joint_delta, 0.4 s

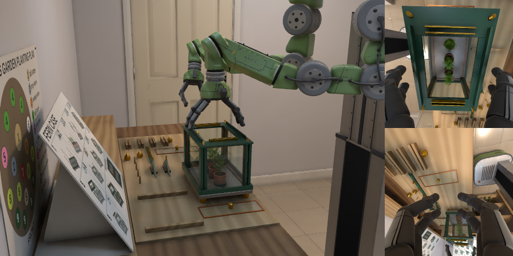R joints 50 2 74 29 140 155 -95, 438 -466 203, 17 40 -90, -97 21 -9, 35, tips 18 -26 146, 18 25 147, -18 25 147, -18 -25 146. L joints -30 -7 86 34 61 -149 -89, 468 -25 221, -1 1 -100, 100 0 -1, 126, tips 18 87 139, 18 -87 138, -18 -88 138, -18 88 137. Torso joints 847. Base. Camera 820 1112 550, -23 -94 -27, -97 24 -1

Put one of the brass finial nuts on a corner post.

R501522488469483476453501t500500500i500499500m500500500r500501500 L501503521481513484512500t500499501i500501501m500502502r500497502 B500500500
